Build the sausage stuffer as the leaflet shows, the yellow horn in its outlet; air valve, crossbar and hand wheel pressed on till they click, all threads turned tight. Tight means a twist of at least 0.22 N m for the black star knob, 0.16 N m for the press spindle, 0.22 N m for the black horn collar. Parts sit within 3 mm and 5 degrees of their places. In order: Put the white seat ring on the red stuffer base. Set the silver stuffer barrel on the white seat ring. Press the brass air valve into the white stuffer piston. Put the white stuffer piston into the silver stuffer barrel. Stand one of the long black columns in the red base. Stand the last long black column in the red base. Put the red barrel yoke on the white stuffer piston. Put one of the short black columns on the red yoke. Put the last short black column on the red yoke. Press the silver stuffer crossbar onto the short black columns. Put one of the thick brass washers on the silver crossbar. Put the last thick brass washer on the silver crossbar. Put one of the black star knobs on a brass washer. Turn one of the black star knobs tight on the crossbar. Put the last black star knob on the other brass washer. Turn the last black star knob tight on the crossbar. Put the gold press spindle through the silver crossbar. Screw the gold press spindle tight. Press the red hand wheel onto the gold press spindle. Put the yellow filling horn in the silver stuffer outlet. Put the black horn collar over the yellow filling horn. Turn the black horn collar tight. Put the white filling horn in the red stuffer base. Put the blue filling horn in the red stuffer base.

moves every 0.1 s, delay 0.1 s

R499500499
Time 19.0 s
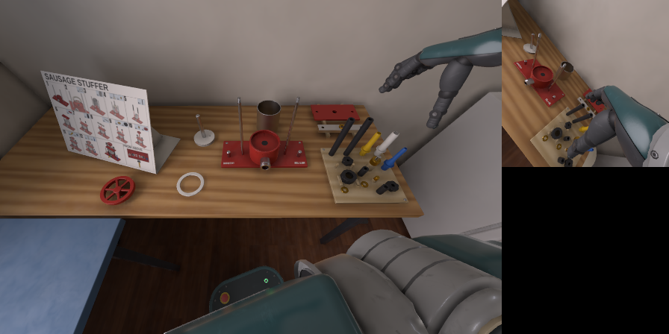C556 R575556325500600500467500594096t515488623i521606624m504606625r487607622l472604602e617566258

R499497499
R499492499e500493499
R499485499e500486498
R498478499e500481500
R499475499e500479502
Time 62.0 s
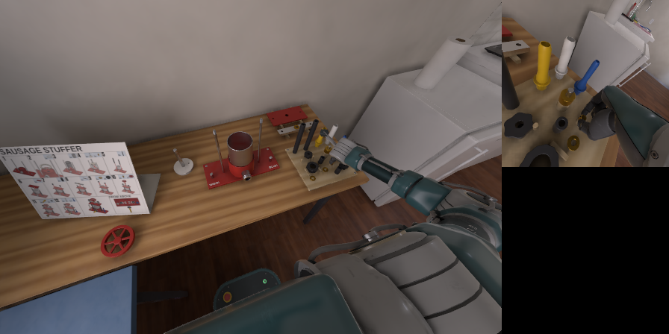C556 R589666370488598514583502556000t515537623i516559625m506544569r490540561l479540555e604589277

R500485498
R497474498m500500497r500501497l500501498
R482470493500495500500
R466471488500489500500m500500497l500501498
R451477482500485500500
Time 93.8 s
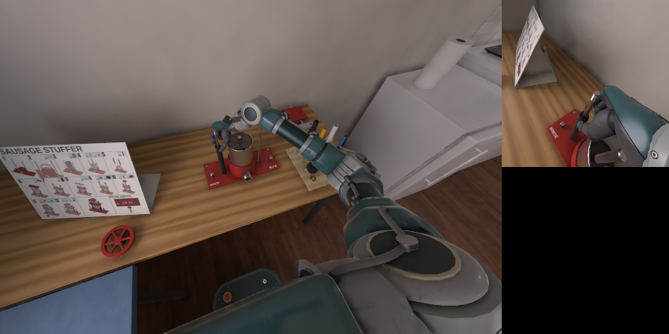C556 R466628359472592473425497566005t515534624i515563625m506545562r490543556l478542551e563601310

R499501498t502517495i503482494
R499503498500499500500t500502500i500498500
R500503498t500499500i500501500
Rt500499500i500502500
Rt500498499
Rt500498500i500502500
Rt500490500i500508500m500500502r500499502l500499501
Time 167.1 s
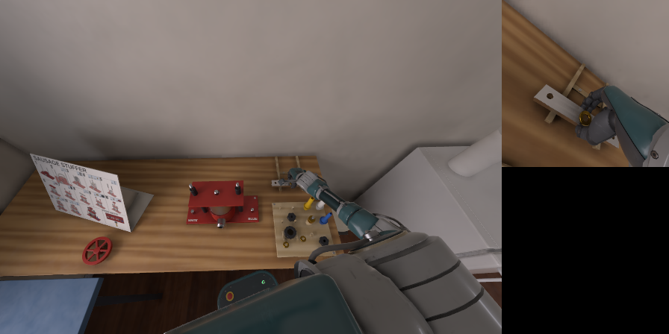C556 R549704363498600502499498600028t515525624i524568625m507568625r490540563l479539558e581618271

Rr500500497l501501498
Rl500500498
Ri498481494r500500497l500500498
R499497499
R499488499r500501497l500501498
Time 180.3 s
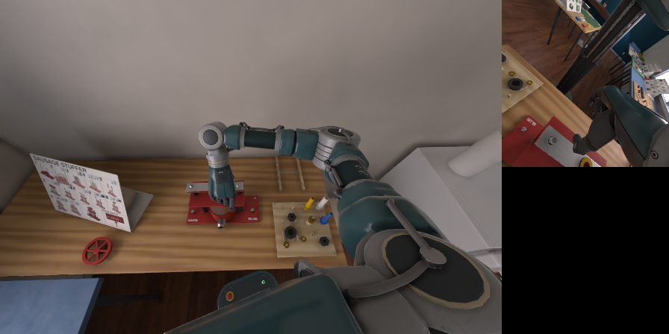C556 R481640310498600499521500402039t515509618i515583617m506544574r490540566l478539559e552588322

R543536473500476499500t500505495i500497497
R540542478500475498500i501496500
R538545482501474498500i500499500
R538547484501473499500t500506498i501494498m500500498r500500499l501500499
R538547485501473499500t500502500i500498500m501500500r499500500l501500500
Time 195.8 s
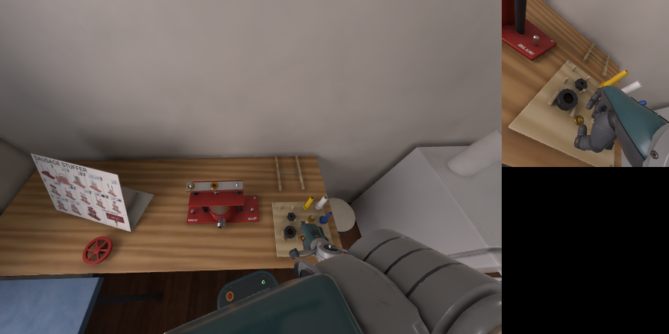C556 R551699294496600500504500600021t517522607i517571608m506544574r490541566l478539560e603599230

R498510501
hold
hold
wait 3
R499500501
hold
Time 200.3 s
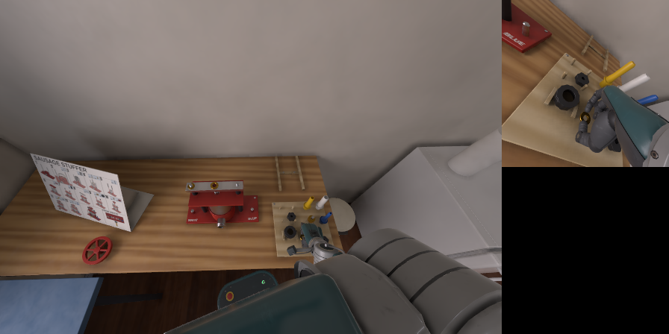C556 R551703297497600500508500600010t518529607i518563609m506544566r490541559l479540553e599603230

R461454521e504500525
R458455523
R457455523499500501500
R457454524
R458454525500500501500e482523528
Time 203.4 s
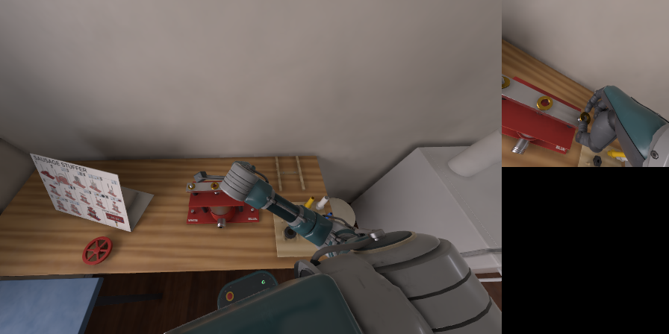C556 R485641328491600500507501600010t518529607i518563609m506545564r490542558l478541553e556629275

R498500499503500498500
R498500500503500498500
R498500500503500498500
R498501499503500498500
R499503499
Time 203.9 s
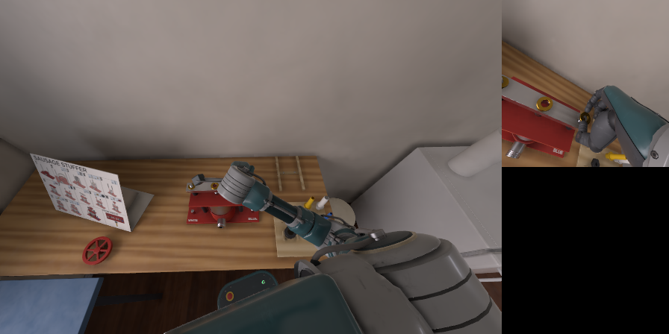C556 R484641329495600505507496600010t518529607i518563609m506545564r490542558l478541553e555629276

R499504499
R499505499
R499505498t499502499i501493496r500501499
R499505498
R500505499
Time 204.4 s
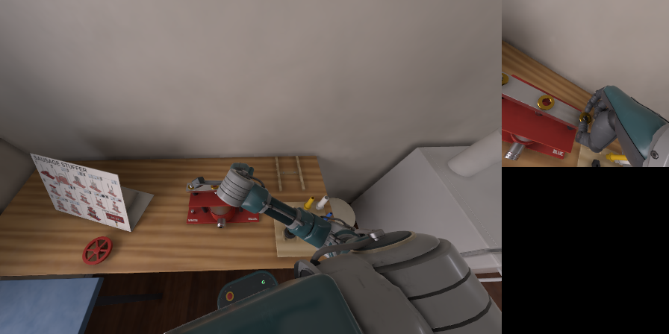C556 R484643329495600505508495600010t518529607i518563609m506545564r490542558l478541553e556630275

R499505499
R499505499
R499504498
R499503498
hold
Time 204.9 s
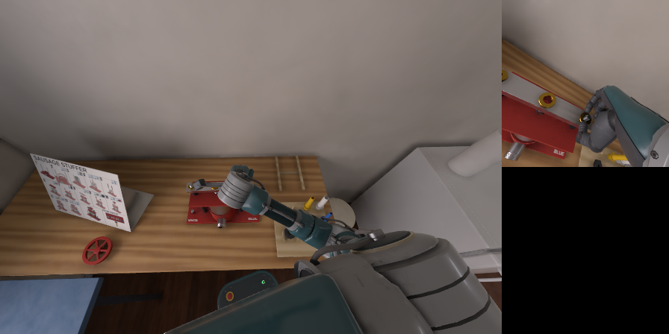C556 R484646329495600505508496600011t517528608i518563608m506545564r490543557l478541552e557630273

hold
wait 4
Rt501504498
hold
hold
hold
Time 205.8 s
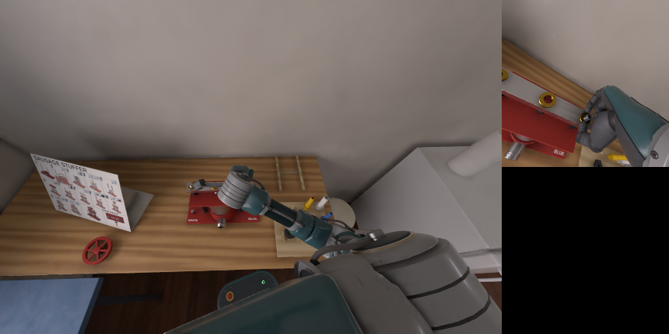C556 R484646329495600505508496600011t518528608i518563608m506545564r490543557l478541552e557630273

hold
Rt500503498i501496498
R499500499500499500500t500501500i500499500
Rt500499500i500501500
Rt500498500i500501500
Rt500497500i500503500
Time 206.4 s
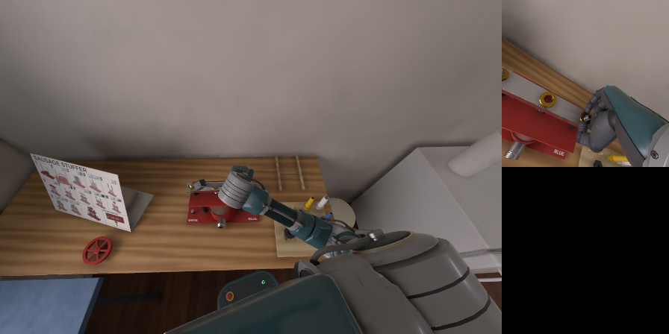C556 R484646329495600505507496600011t517528608i518563608m506545564r490543557l478541552e557630273

Rt499495500i499506500m500499503r500499502l500500502
Rt499495499i499508499m500499506l501498503
R500494498m500500506r500497504l501497503
R500484498500501500500t500499499m500500506r500497504l501498503
R502481498m500500504r500498504
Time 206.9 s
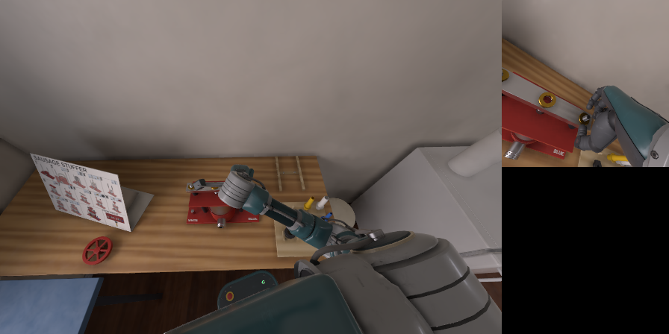C556 R484645329495600505507496600021t517522607i517571607m506544570r490540560l479539555e557630274

R506485497500501500500m500499503r500500502l500500502
R514495496500503500500m500500502r500500502
R521506496500504500500r500500502l500500502
R523512495500504500500
R519511496500504500500r500501501
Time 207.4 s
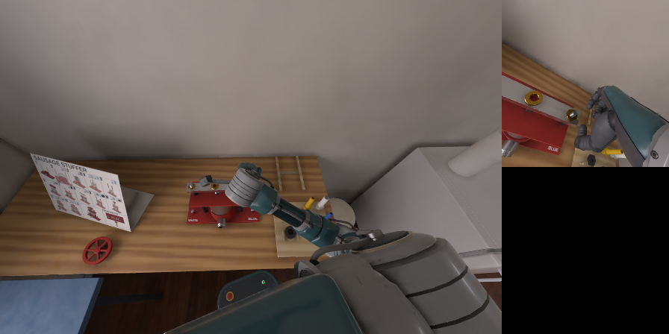C556 R492642328495600505512496599021t517522606i517572607m506544574r491539565l479538558e560629273

R511507497r500501501l500501501
R504503499
hold
hold
hold
Rt500500501i500501503m500500501
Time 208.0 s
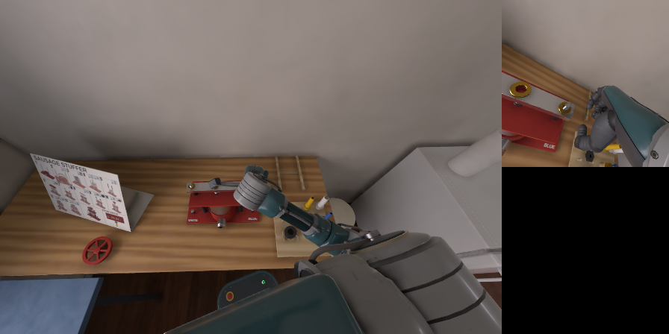C556 R496644327495600505514496599021t517522606i517572607m506544574r491540566l479539560e565628269

Rt501495508i500508511m499501511
Rt501483516i501520517m498514535
Rt501472516i503529514m499537547
Rt498471509i506524506m501557539
Rt499482502i506512500m502545518
Rt498493499i504504499m501527502
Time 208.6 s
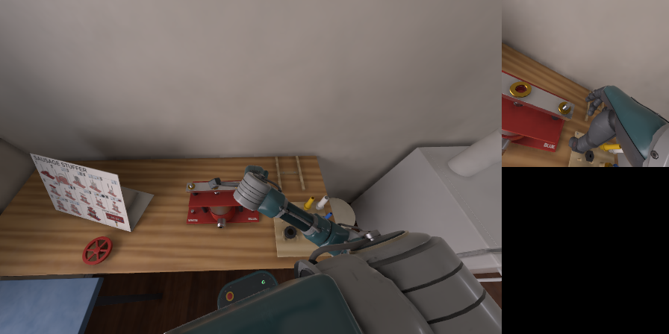C556 R496644327495600505514496599078t518496624i520602625m505576623r491540566l479539560e565628269

Rt499497500m500512499
hold
hold
hold
R510510496500507500500t499505501i500495501m500494500
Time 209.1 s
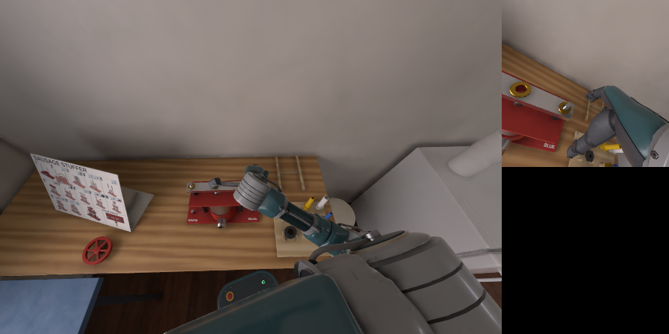C556 R496644327495600505514496599096t516488623i523606624m506606626r491540566l479539560e565628269

R522522493499515500500t499511501i500489501m500489500
R535532489499522500500t499512501i500488501m500489500e514500472
R544536486499527500500t500513500i500488500m500489500e517498467
R550535480499527500500t500512500i500489500m500488500
R552530475499525500500t500512500i500489500m500488500
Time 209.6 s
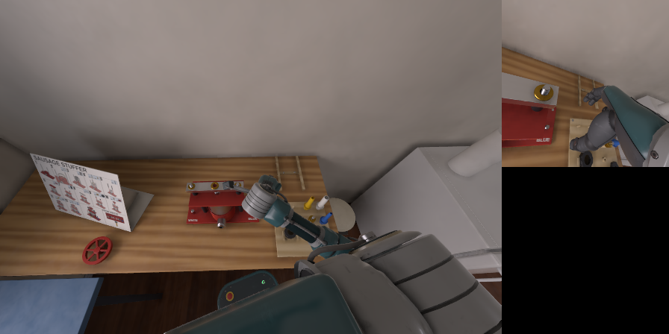C556 R510657323496600504544498590078t515501624i523593626m506594625r491540566l479539560e571628257

R553526470499523499500t500507500i500490500m500489500
R553522468499522499500t500505500i500495500m500495500
R553521467499521499500t500501500i501500500m500499500e523481462
R553521468499521500500t501511500i500496500m500496499r500500499l500500499e521479464
R554523470498522500500t500501500i500499500m500499500r499500500l501500500e514481465
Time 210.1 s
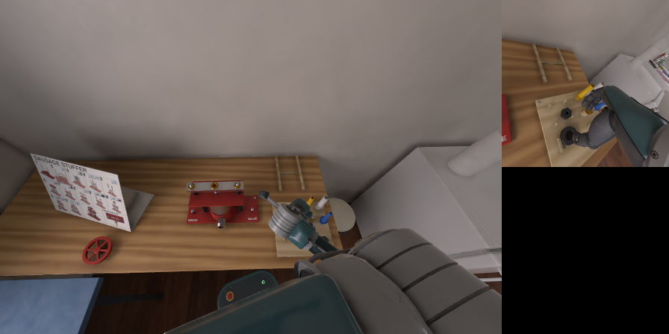C556 R539671308497600503578500563054t515512624i523581626m506581626r491540566l479539560e582621235

R553525471498524499500t500506499i500496499m500496499e506485468
R550527475498525499500t500497500i500501500m500501500r500500501e499491475
R546528480499525499500t500498500e494497482
R536528486499521500500e492502490
R524526490499515500500e492504496
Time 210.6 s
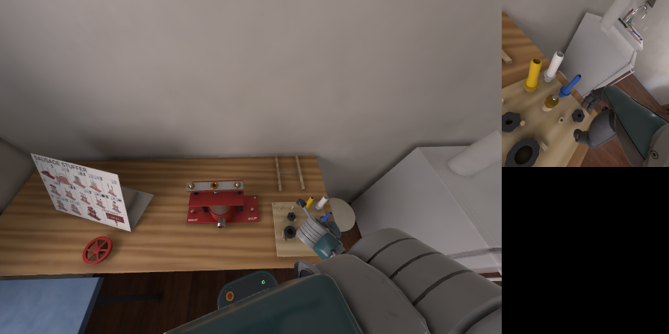C556 R569687293498600501598502519049t515515624i524579625m506579625r490540566l479539560e583615218

R511522496499507499500
R502517499500502499500
R498510500
hold
hold
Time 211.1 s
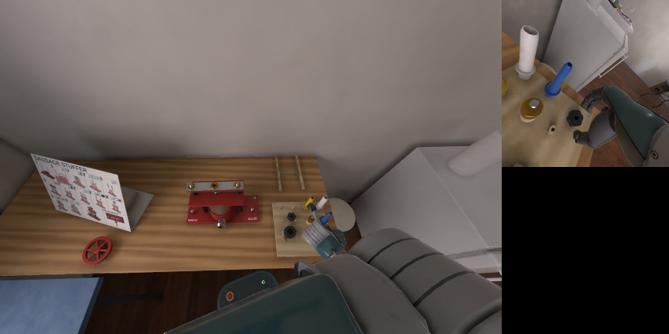C556 R574696291498600500600502509050t515515624i524579626m506579625r490540566l479539560e580617218

hold
hold
hold
R499500501
R499500502
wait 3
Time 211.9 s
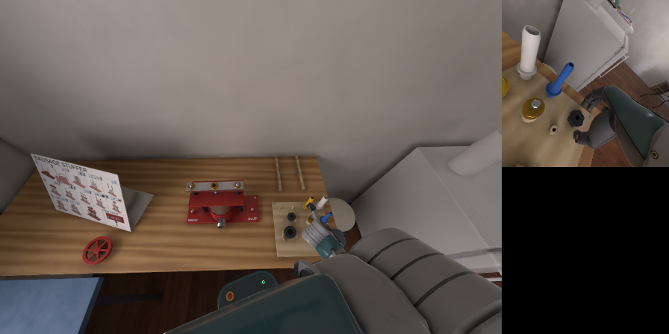C556 R574696292498600500600502509050t515515624i524579626m506579625r490540566l479539560e580617219

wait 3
R501507502
R503515503501500499500
R501516503
R499512501t500503500i500497500m500498500
R499506500500501500500t500505500i500495500m500496500
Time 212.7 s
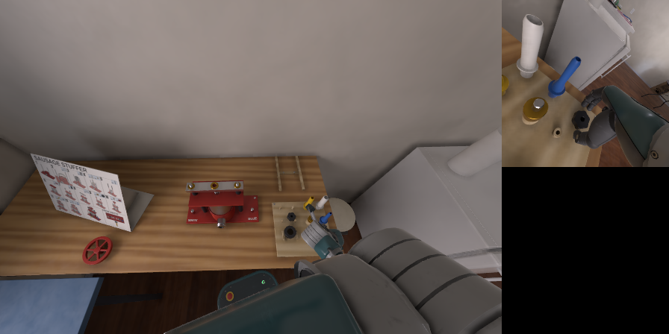C556 R575702293499600501600501509050t515515624i524579626m506579625r490540566l479539560e579619220

Rt500505500i500495500m500496500
Rt500504500i500495500m500496500
Rt500504500i500494500m500496500
Rt500504500i500494500m500496500
Rt500504500i500494500m500496500
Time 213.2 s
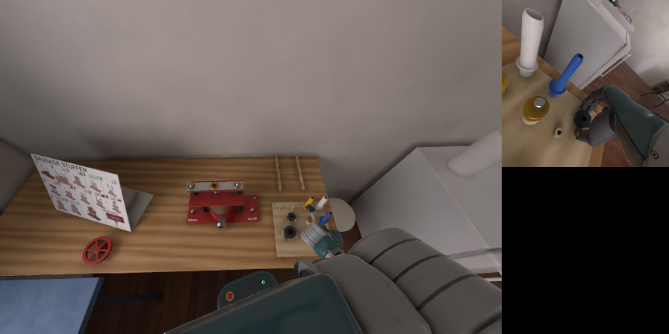C556 R575703293499600501600501508035t515521624i524570626m506573625r490540566l479539560e578619221

Rt500504500i500494500m500496500
Rt500499500i500499500m500496500
Rm500496500
R499500500500499500500t500507499i499495499m500499500
Rt501519496i499490498m500495498r500500497l500500498
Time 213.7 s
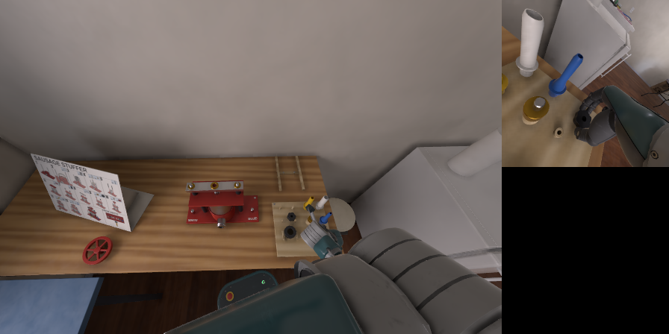C556 R575703293499600501600501508033t515520625i524568626m506568625r490540566l479539560e578619221

Rt501520496i499490498m500495498l500500497
Rt502521495i499489497m500492497
Rt503521494i498488496m500491496r500500497l501500497
Rt503522494i498487496m500490496
R499497500m500490497r500500497l501501498
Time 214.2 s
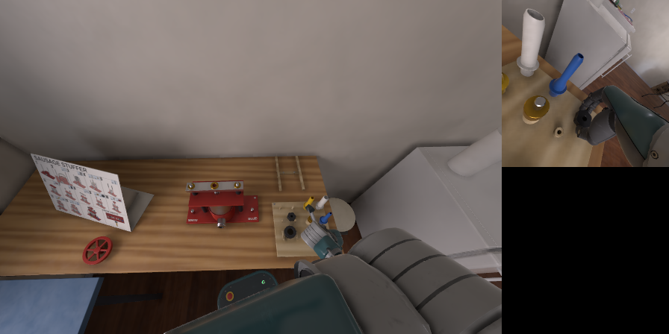C556 R575703293499600501600501509028t514524624i524566626m506569625r490540562l479539556e578619221

R499486500r500500497l500500498e507495499
R498475500500499500500e512491497
R491471502500489500500r499500497l500500498
R484472505500479500500t504524493i498487496m500489496l500501498
R478477507500472500500t504525492i498486496r500501498
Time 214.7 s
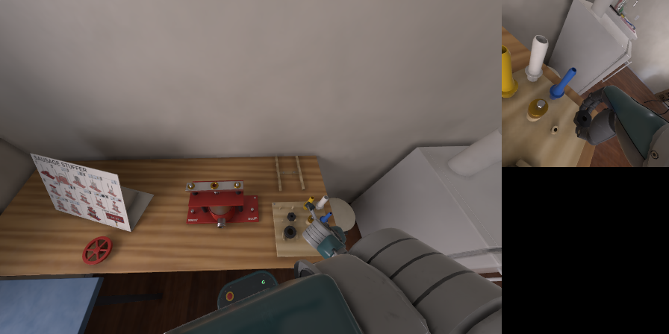C556 R572692294498600501598501520028t514524624i524566626m506568625r490540558l479540553e583616219

R476482509501469500500t504527492i498485496m499488496l500501499e526480509
R475486509501468500500t504528491i498484495m499487495l500501499e526479513
R475488509500468500500t504529490i497483495r499501499e525480515
R475488509500469500500t504531489l500501499e524480518
R475489509501469500500i497483494r499502499e523480521
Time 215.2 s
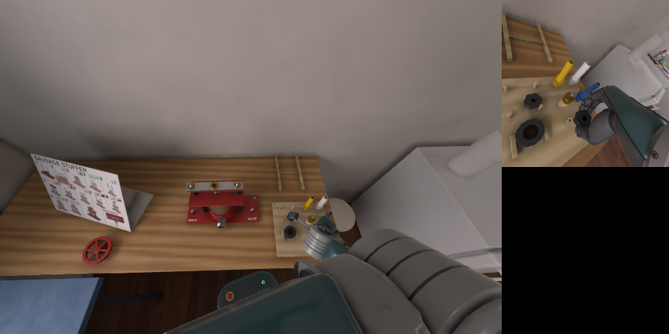C556 R559683298498600501571500571028t515524624i524566626m506568625r490541557l478541551e595606224

R476490509501468501500m500486495
R476490509500468501500
R475490509500468500500
R474490509501469500500e516480533
R474490508500469500500
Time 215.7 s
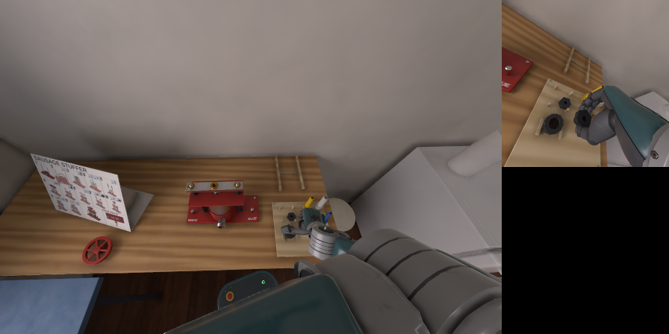C556 R544677303497600501512499599028t515525624i525566626m506568625r490543556l478542551e607594240

R473489507500468500500
R473488506500468501500
R472488505500469501500
R471487504500469500500
R470487503500468500500
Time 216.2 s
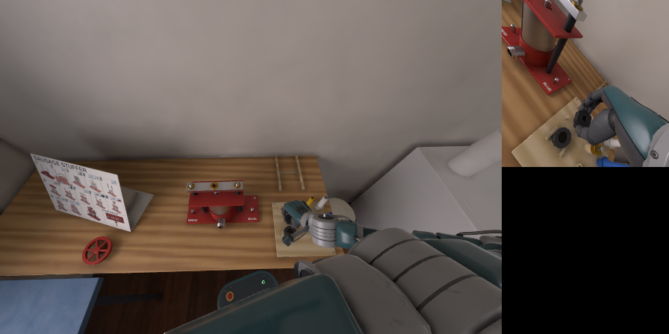C556 R531672306497600500459498591027t515525624i525566626m506568625r490543556l478542551e611586255

R470486502500468500500
R469485501500469501500
R467484498500469501500t505530489
R465483496500468500500
R463482494500468500500
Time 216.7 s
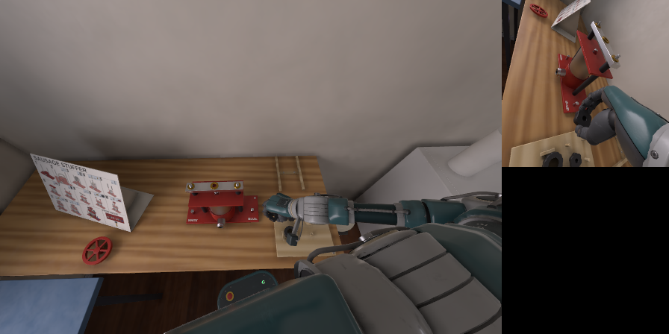C556 R515664305497600500415498552027t515525624i525566626m506568625r490543556l478542551e609581272

R461481493499468500500
R460480493499468500500
R459478495499468501500
R457477498499468501500
R456476502500468500500
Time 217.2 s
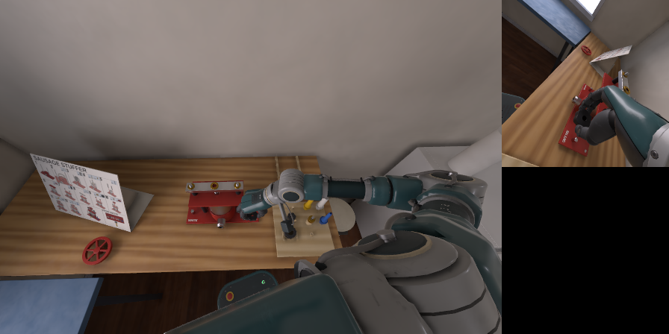C556 R495653303497600499400497495028t516524624i525566626m506568625r490543556l478542551e599587288

R455475506500468500500
R454473510500468500500
R453472515500468500500
R452471519500468500500
R451470524500468499500
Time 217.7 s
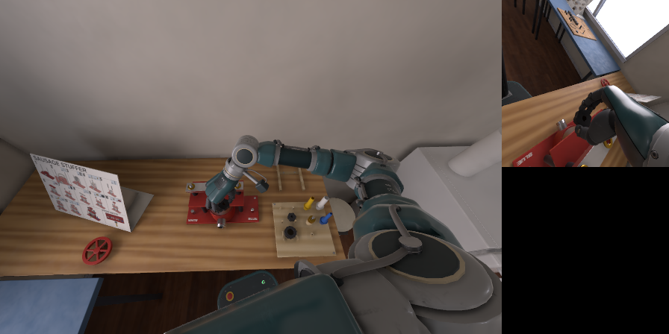C556 R471640309498600499421498439027t516525624i525566626m506568625r490543556l478542551e572595309

R451471527500469499500e424483532
R452476527501470500500e424478524
R456483525501472500500
R466496519501477500500
R476509514501484500500
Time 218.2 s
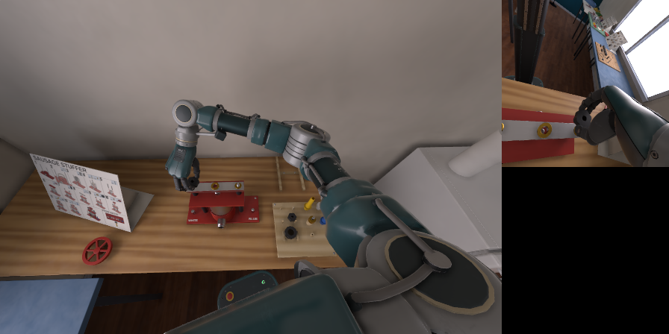C556 R447628323499600499466498406027t516525624i525566626m506568625r490543556l478542551e532587324

R488516508501492500500
R497516502
R500510499
hold
hold
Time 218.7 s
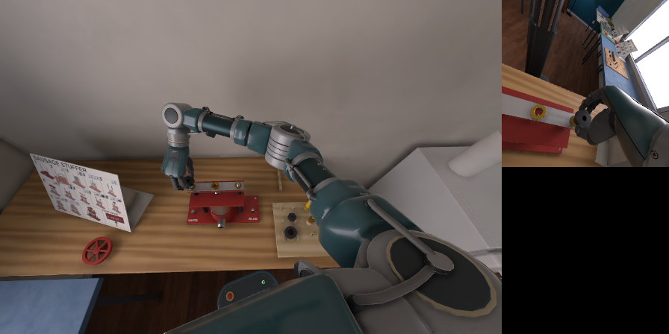C556 R442635326499600499476499403027t516525624i525566626m506568625r490543556l478542551e520587323

hold
hold
R500499498
R500499497
hold
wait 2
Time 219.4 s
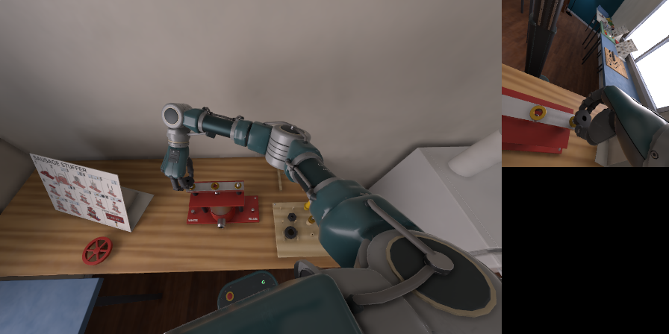C556 R442635326499600499476499403027t516525624i525566626m506568625r490543556l478542551e520587323

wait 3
R500500499499500500500
R501501499497500501500
R501502499497500502500
R501504499
R500505499
R500505498
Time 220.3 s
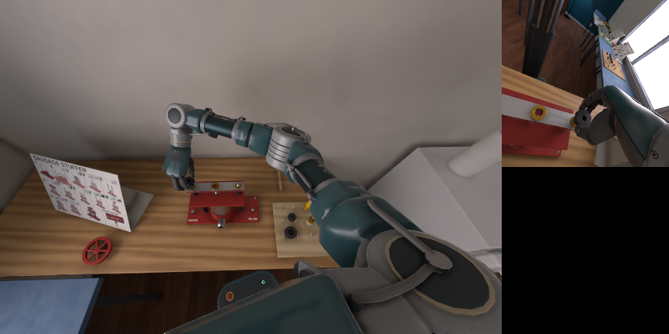C556 R443636326497600496476495403027t516525624i525566626m506568625r490543556l478542551e521588322

R499505498
R499506498
R500504498
hold
R499500499
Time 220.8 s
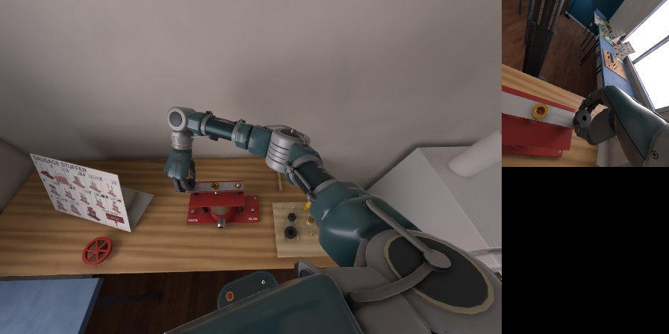C556 R443638326497600496476495403027t516525624i525566626m506568625r490543556l478542551e521589322

hold
Rt504530490i496482494m499486494
hold
hold
hold
R499501498500513500500t503525492i498484495m500488495
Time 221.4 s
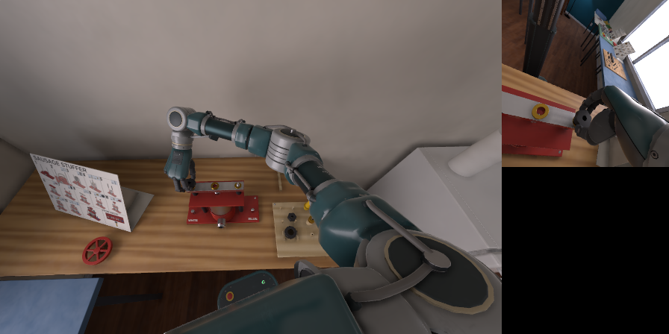C556 R443638326497600496476496403028t516525624i524566626m506568625r490543556l478542551e520589322

R499501498500529500500t503522494i498485496m500490496
R499502498500542500500t501520495i498486496m500491497
R499503498500550500500t501519495i498487496m500492497
R499503498500553500500t501518495i498488496
R498503498500552500500t502517496i498489497m500493498
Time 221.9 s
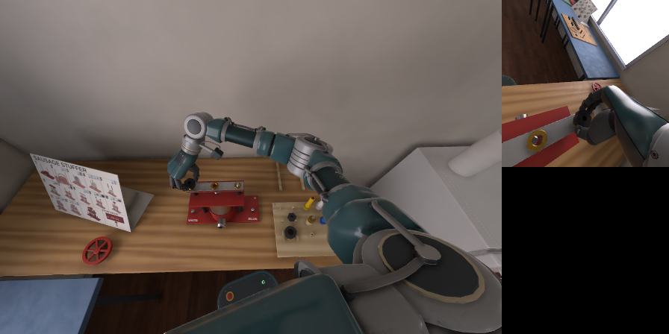C556 R442638326496600498421496438028t516524624i524566626m506568625r490543556l478542551e535594321

R498503499500550501500e529515487
R498503499501549501500t502517496i498490497m500494498
R498503499501550500500
R498503498500552500500t502516496e496527480
R498503498501553500500
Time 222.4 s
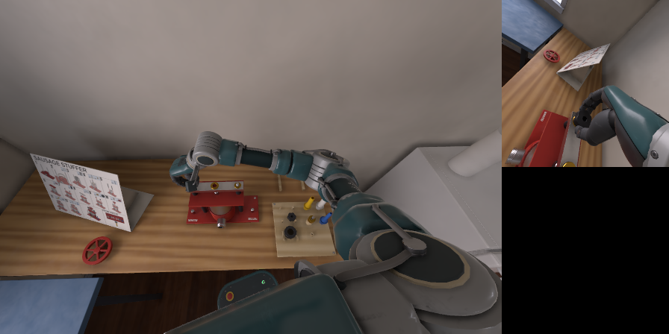C556 R441638326496600501404496526029t515523624i524565625m506568625r490543556l478542551e547602315

R498502498501554500500
R498501498501556500500
R498501498501556500500
R498501498501552500500
R499500497501543499500
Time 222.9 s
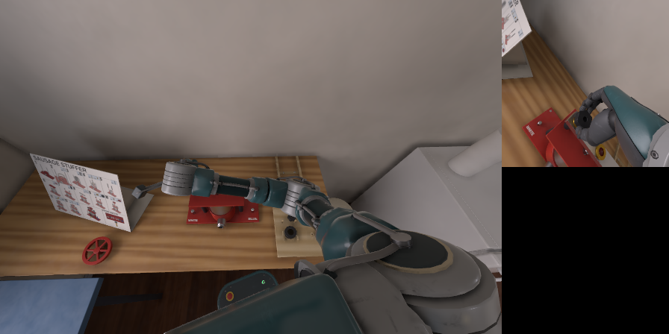C556 R441638327498600502471498596029t513523624i523565625m506568625r490543556l478542551e531617302

R499500497501530499500t503509499i499495499m500496499e470502490
R499500497501515499500t501500500i500499500m500499500
Rt500498500i500501500m500500499
R499500497500501500500t500498500m500501500
Rt500497500i500501500m500501500
